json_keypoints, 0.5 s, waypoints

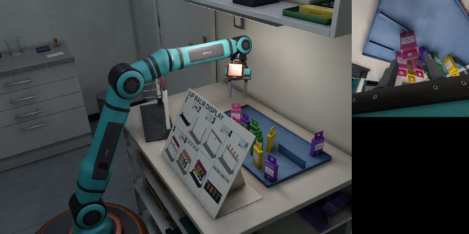R 803 -151 138, -32 -27 -91, 64 -77 1, 53. Base. Camera -151 -1142 809, 46 74 -49, 82 -56 -8
{"arm": {"points": [841.4, -118.0, 247.2, 779.2, -122.6, 138.3, 826.1, -179.1, 138.7]}, "base": [0.0, 0.0, 0.000]}

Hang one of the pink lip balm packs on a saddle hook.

{"arm": {"points": [826.3, -129.2, 190.4, 763.9, -133.0, 81.6, 810.3, -190.0, 81.8]}}
